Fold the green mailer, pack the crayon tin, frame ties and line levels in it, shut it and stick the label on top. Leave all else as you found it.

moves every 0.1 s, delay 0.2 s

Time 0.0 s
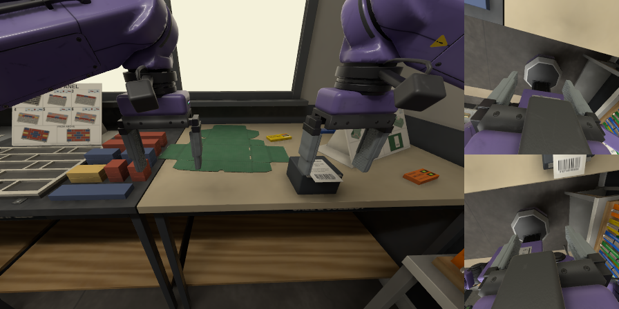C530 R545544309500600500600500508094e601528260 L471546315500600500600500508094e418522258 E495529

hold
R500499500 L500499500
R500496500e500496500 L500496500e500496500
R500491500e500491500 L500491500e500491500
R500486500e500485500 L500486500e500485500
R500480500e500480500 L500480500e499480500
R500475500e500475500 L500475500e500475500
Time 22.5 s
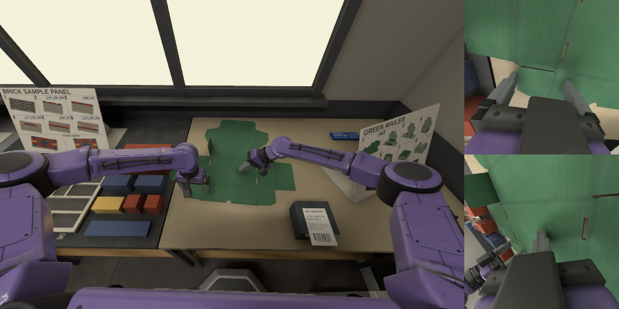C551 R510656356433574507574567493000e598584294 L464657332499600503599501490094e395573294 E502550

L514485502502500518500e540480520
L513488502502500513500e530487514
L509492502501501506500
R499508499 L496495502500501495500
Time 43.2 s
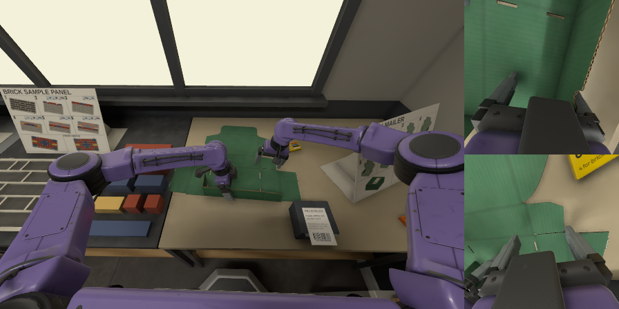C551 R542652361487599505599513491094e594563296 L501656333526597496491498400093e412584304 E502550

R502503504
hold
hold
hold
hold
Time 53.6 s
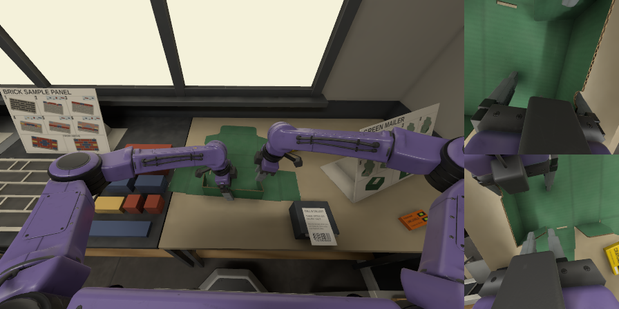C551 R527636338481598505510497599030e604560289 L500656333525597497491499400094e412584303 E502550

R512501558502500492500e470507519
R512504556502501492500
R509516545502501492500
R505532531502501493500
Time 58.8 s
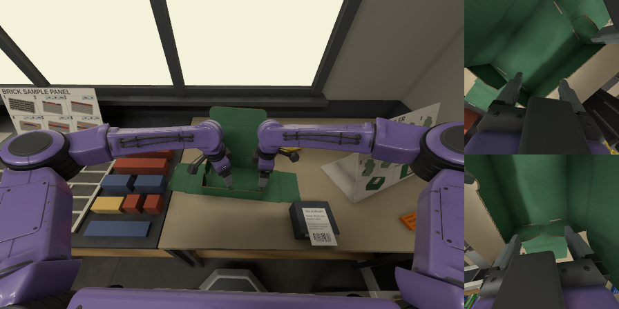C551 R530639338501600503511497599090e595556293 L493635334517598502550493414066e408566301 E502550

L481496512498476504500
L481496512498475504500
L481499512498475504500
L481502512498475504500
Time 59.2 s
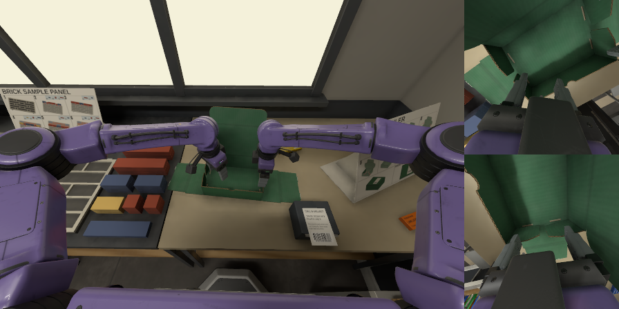C551 R530639338501600503511497599090e595556293 L487633337513599504571493430057e406563300 E502550

L481505511498476504500
L481506511498476504500e499497499
L481506511498476504500
L481506512498475504500
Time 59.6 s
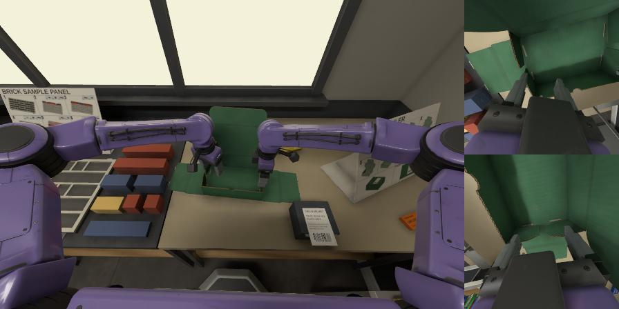C551 R530639338501600503511497599090e595556293 L481634340508600505587495452057e406560299 E502550

L481506512498475504500
L483506511499477503500
L488505508499483502500
L493503505
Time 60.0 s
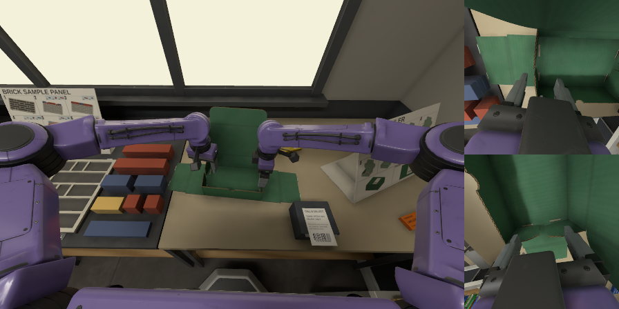C551 R530639338501600503511497599090e595556293 L476636344502600504597499476057e406559299 E502550

hold
L499501502
hold
hold
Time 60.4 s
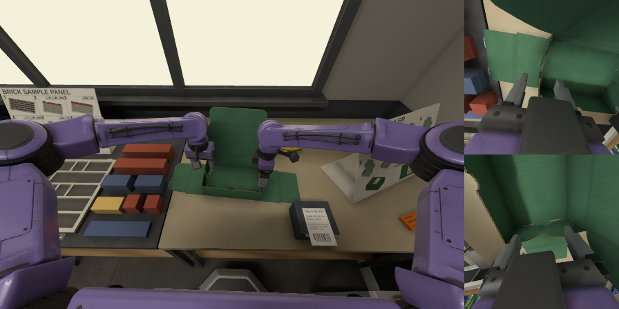C551 R530639338501600503511497599090e595556293 L473636345501600504599500488057e406558298 E502550

L501524502e503513505
L502545502e507523509
L502557502e508528510
L502553502500499500500e508527509
L501536501
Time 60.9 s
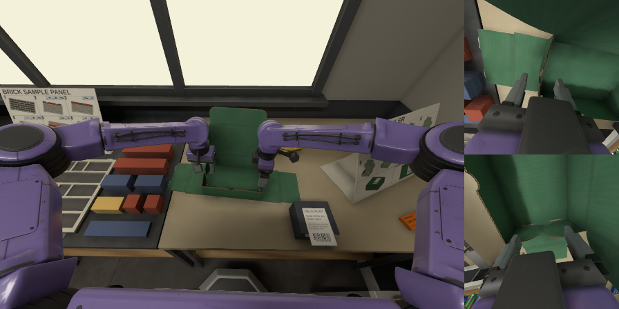C551 R530639338501600503511497599090e595556293 L473644345501600503599500488057e407560300 E502550

L501521500
L500509500
L500504501500500500460
L500501501500500500460
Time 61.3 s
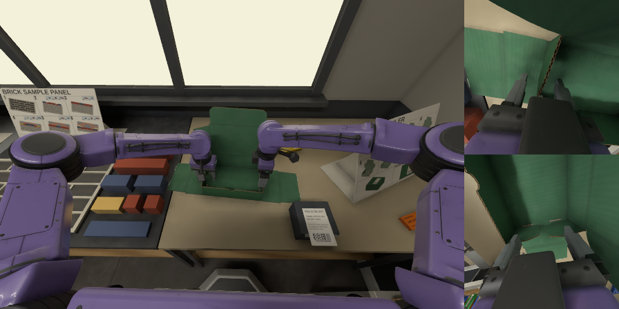C551 R530639338501600503511497599090e595556293 L474655345500600503599500489057e409567302 E502550

L500501501500500500460
L500500501500500500483
hold
hold
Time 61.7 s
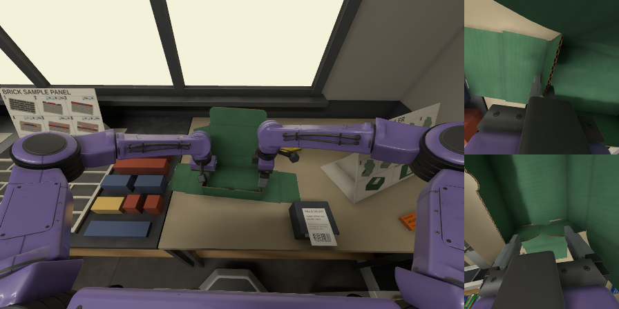C551 R530639338501600503511497599090e595556293 L474655345500600503599500489006e409568302 E502550

L500501501
L500503501
L500505501
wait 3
R500496499e503500498
R501484499500502501479e506493494
R510481499499507503500e515494489
R520483501498514506475e523496485
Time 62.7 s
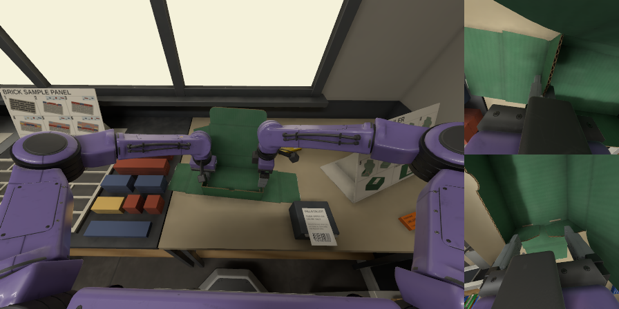C551 R530639338501600503512497599090e595556293 L474655345501600504599500489006e409568302 E502550

R528491501496519508500e529502482
R532497501495521510488
R534500499495522510500
R534502497495522510488
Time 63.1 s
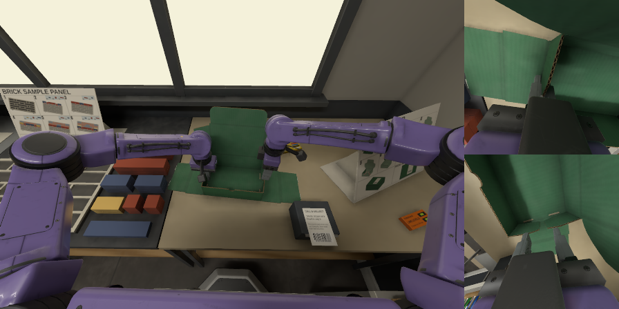C551 R534634337496600501523500597047e601555289 L474655345501600504599500489006e409567302 E502550

R535503496495523510500
R535504495494523510488
R536504496494523510500
R536504496495522510489e529516470
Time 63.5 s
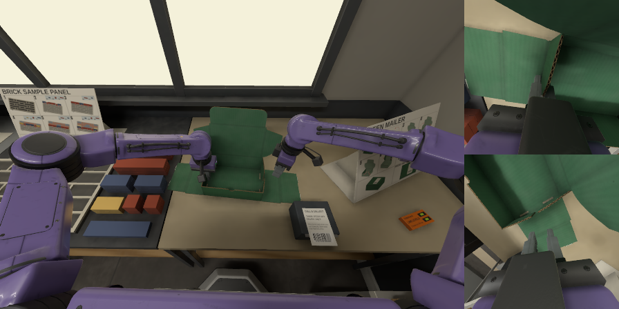C551 R545634337485599499545508589023e611557282 L474655345501600504599500489006e409567302 E502550

R535504495495522510500
R535505495495522510500
R532507497495522510500
R530511498494522510500
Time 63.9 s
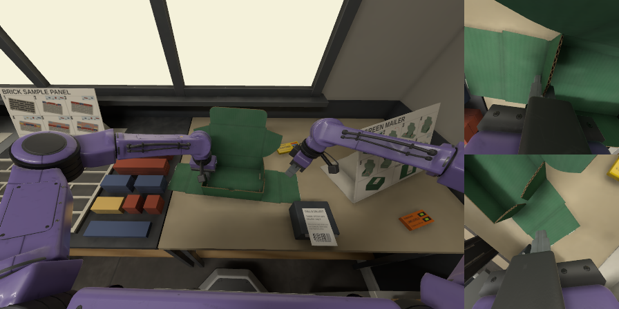C551 R556635335474596498563519575000e620561272 L474655345501600504599500489006e409567302 E502550

R527513499494522510500 L499505501500500498500
R526515499494523509500 L499505501500500496500
R525515500495523509500 L499505501499500494500
R524515500495523509500 L499505501499500493500
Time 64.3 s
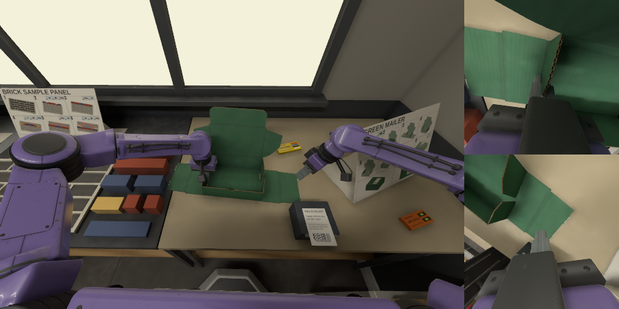C551 R566638334463593500577530557000e626565263 L474655345501600504599500489006e409567302 E502550

R524515500495522510500 L499505501499500493500
R523516500495522510500 L499505501499500494500
R517520500495522510500
R509525501495523510500
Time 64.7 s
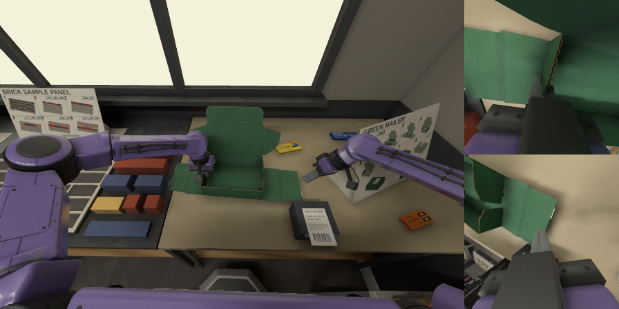C551 R573642333455589506584541535000e630569257 L474655345507600503599494488006e406569300 E502550

R502530501495523510500
R498530502495522509500 L500505501500500499500
R494523502496516507500
R489512503
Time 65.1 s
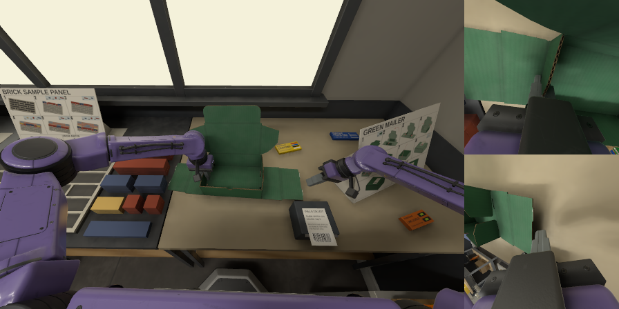C551 R577649333447584513585551512000e631572252 L473655345510599502599491488006e404569300 E502550

R482501503500503505500
R475492503501500507500
R472481504502499512500 L500505501500500501500
R470472504502498516500 L500505501500500503500
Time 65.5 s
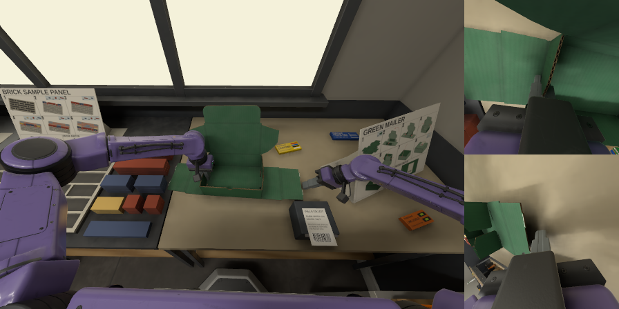C551 R574654334444581518582557499000e631574253 L473655345510599502599490488006e404569300 E502550

R468468505502497518500 L500505500500500505500
R465470506502497517528 L500506500500500506500
R464478509e496503513 L500506500500500506500
R465487511500499505540 L500505500500500506500
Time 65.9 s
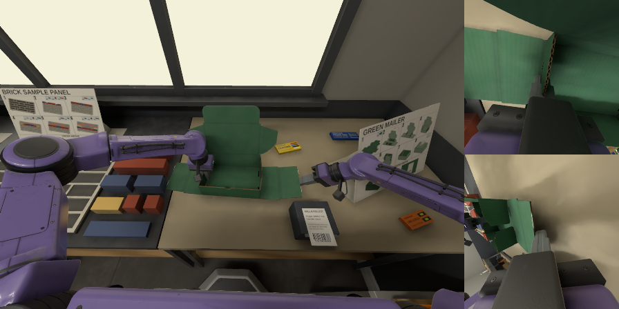C551 R566647335433572519573568501000e631574253 L473655345507600503599493488006e405568300 E502550

R467493512499500497540
R468495512499501491540
R466493512499502487540
R464488511499502485540
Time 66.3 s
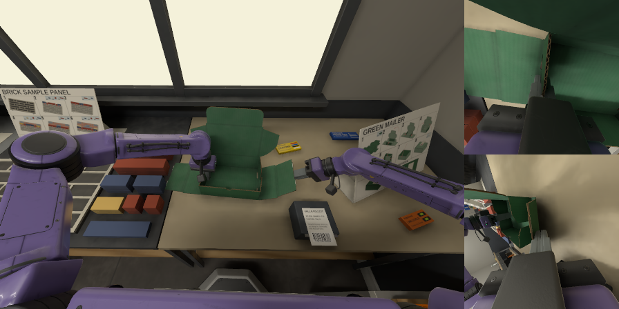C551 R556641338427566518567574502015e629573258 L473656345500600503599500488007e408567302 E502550

R460484510499502486539
R457484508499502488500
R460494506501502491500
R465507505504501492500
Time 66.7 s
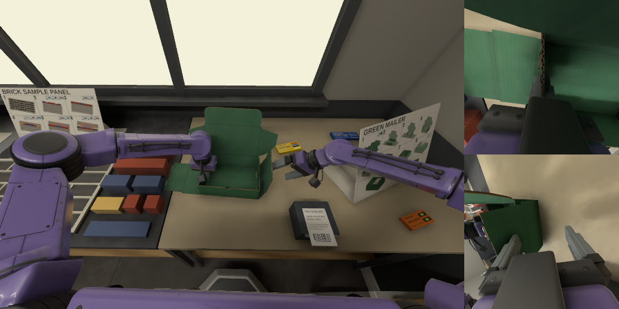C551 R545638341437576518577564500094e624566267 L474656345500600503599500488007e409567302 E502550

R473517504507502490500e473480525
R479521502509502486500e464469526
R488522501510504482500e453456525
R495522500510505479500e441446523
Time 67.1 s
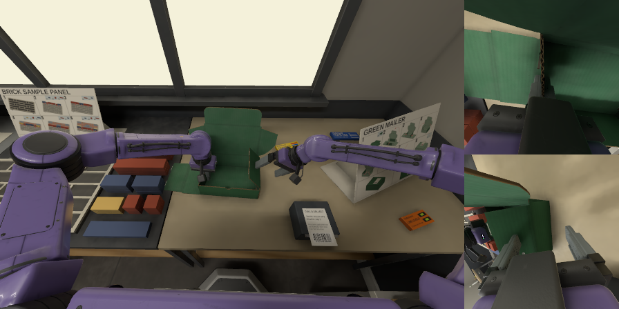C551 R534638343446581521583556500094e616558276 L473656345500600503599500488007e409567302 E502550

R502519499509505481500e440449517
R506515499507504483500
R509512499506504486500
R509510499505504486500
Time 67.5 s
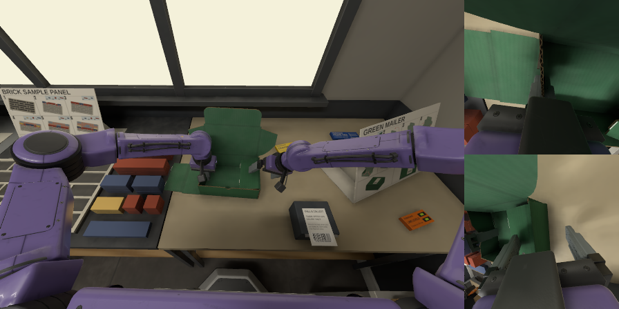C551 R530644343463587532592539500094e601544284 L474656345500600503599500488007e409567302 E502550

R504508497506505484500
R499506496508507481495
R497507497510507481500
R497509499512507483494
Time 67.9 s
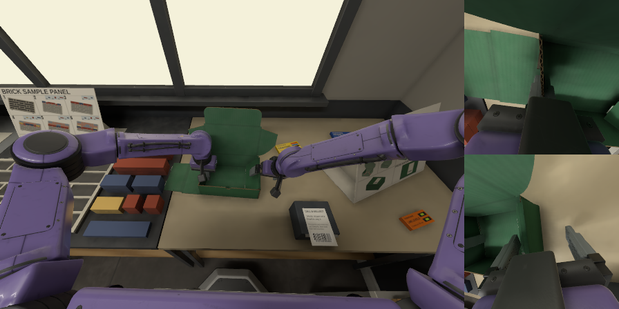C551 R532647342477589539597525498094e589536286 L474656345500600503599500488007e409567302 E502550

R499512500512507485500
R500512500512506487500
R500509500509505491500
hold
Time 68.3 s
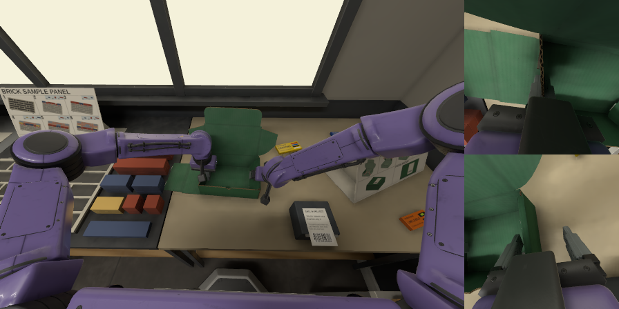C551 R532650341497587549599507492084e578535289 L474656345500600503599500488007e409567302 E502550

hold
R500501501500500499460
R500501501500500499460
R500501501500500499460
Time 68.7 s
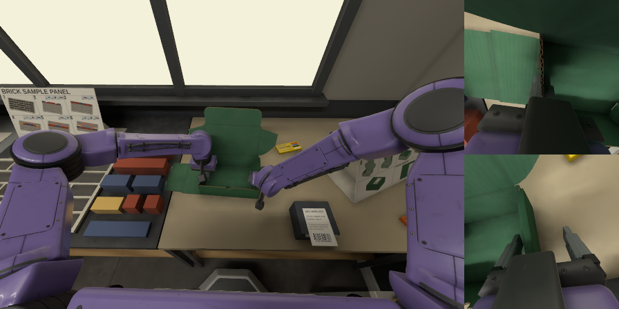C551 R532652341506583556599501488084e572537292 L474656345500600503599500488007e409567302 E502550

hold
R500501501500500500500
hold
R501501501500500500460
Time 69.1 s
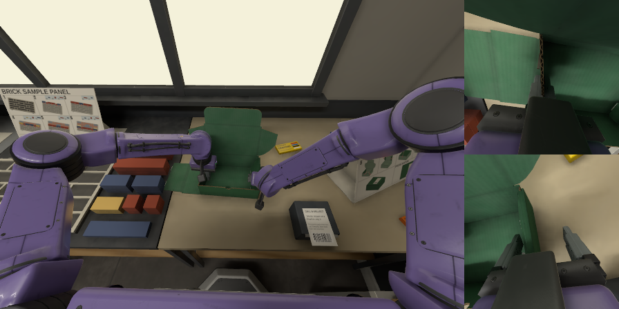C551 R532652341506583556599500488084e572537292 L474656345500600503599500488007e409567302 E502550

R501501500500500500460
R502501500500501500479
R502501501 L500504500501500500500
hold
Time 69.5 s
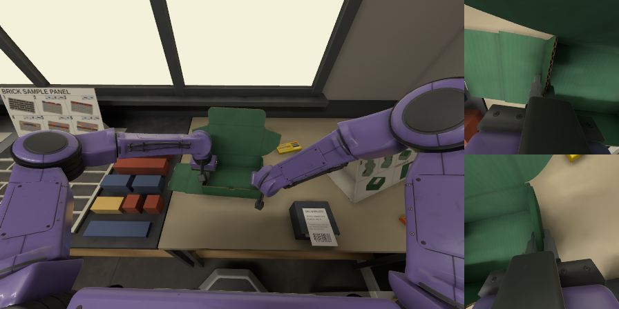C551 R531652341506583556599500489013e572537292 L474655345500600503599500488007e409567302 E502550

hold
R502501501500501499500
hold
hold
hold
L500500501500500500500
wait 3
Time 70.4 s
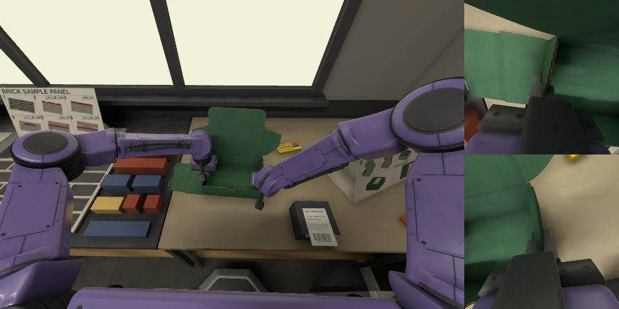C551 R531652341506583556599500489012e572537292 L474655345500600503599500488006e409567302 E502550

hold
L500500500500500500522
hold
hold
hold
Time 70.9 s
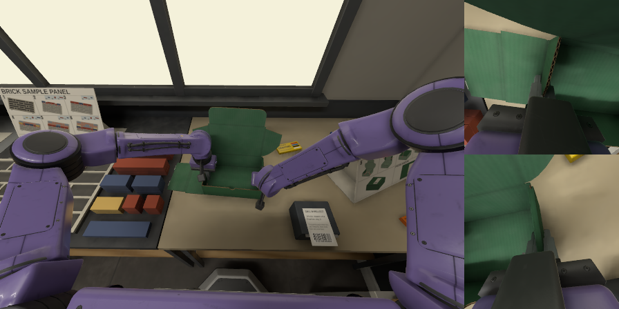C551 R532652341506583556599500489012e572537292 L474655345500600503599500488018e409567301 E502550

L500496500
L499479501501500500500
L498459501e493479493
R500500500 L497443502e491473490
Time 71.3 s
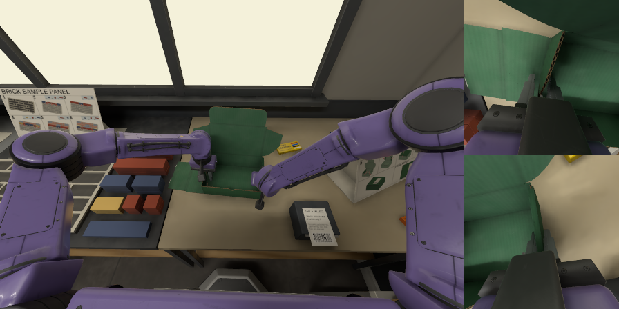C551 R532652341506583556599500488012e572537292 L474655345500600503599500488028e409567301 E502550

R501499503 L497439502e491473489
R507499515500499500500 L498455501
R514499527 L499473501
R523499534500498500500
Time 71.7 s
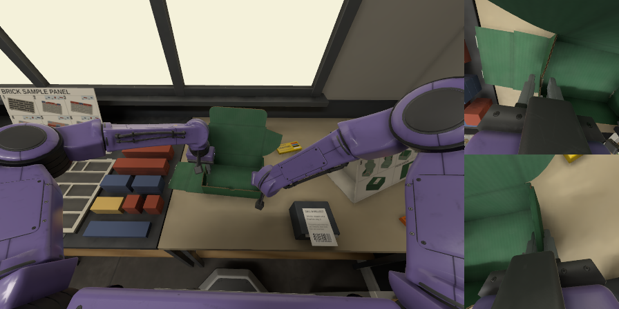C551 R532652341507583556599500488012e572537292 L473641346501600504599500488028e407560299 E502550

R530500535
R536499530500498500500
R541499524500498500500
R545499516500498500500
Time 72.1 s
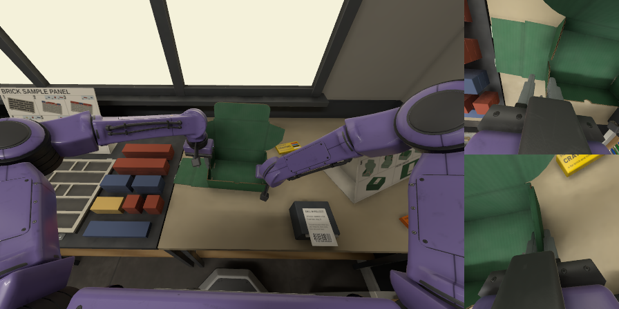C551 R537651350506583555600500490012e575538292 L473634346500600504599500488028e406557298 E502550

R547499511501498500500
R548500505501498500500
R549500502500498500500 L498500503500500498481
R549500499500498500500 L492500514500500492500
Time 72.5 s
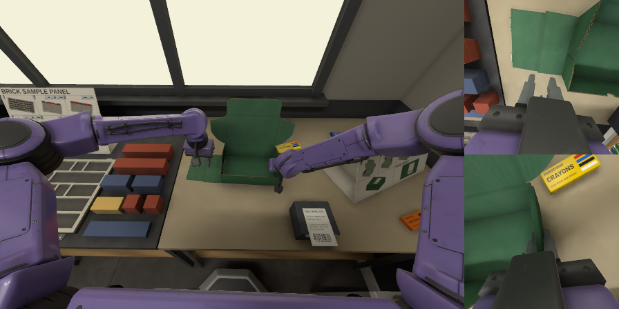C551 R550651356504583555600500493012e584539290 L473634346500600504599500488028e406557298 E502550

R545501498 L486501526501499486497
R532506499 L482509531502499481500
R518511499 L482517531503498479495
R508510500500500502500 L483524527503498478500
